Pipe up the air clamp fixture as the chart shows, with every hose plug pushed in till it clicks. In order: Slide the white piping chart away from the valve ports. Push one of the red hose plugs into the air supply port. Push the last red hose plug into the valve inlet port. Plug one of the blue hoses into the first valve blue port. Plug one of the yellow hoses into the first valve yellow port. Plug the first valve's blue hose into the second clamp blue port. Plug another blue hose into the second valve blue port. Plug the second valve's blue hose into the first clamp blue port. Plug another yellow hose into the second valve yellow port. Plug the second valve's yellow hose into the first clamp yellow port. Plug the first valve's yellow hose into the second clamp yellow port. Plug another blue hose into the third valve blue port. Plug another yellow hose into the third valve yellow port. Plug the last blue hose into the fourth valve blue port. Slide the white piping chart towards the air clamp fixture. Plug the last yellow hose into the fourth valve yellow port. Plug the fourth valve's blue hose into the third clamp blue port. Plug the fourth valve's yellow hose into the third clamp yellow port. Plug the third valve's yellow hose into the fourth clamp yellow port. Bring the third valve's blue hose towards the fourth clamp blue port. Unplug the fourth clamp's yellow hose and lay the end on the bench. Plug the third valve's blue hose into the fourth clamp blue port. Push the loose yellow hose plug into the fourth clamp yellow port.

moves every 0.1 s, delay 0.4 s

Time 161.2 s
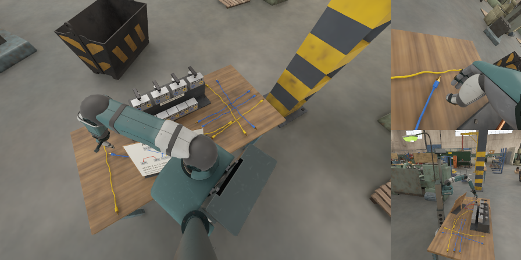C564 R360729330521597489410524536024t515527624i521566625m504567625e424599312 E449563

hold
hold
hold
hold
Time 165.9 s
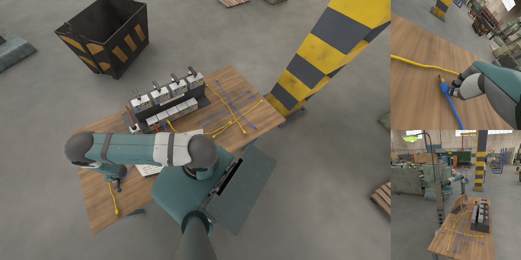C564 R380744277503600497400503501000t515541624i521551626m504550625e419604281 E449563

R497481501498503500500t500503499i499497499
R497490501
hold
hold
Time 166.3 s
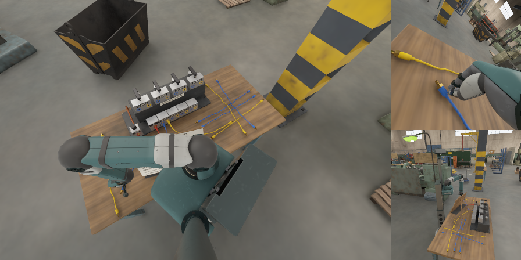C564 R385737272500600496400500498000t515542624i522551626m504550625e420597279 E449563

hold
Rt501502499i500499499m500501500
Rt501494500i500507500m500509501
Rt500485500i500514500m500516501
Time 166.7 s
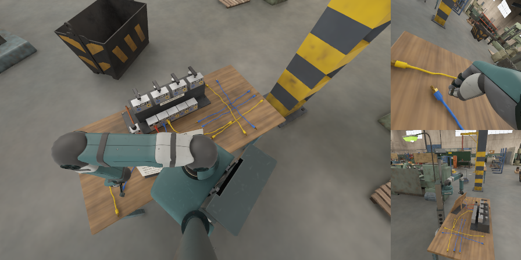C564 R384734272500600495400500500000t515541624i521551626m504550625e421594279 E449563

Rt500483500i501518500m500518500
Ri500514500m500513500
hold
hold
hold
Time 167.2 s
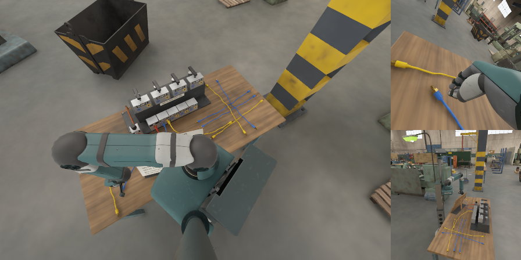C564 R384734272500600495400500500012t515533624i521560625m504560626e421594279 E449563

R504500500
R509500499
R510499499
R505499499
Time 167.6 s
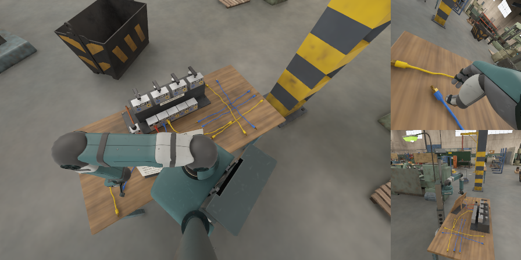C564 R384734272500600495400500500032t515524624i521570625m504570625e421594279 E449563

hold
hold
R501507498
R503514496500499500500
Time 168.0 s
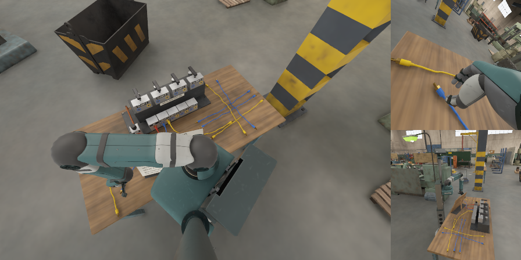C564 R387734272500600495400500500032t515523624i521570625m504570625e421594279 E449563

R503520495
R502521495500499500500
R502519497
R501514499
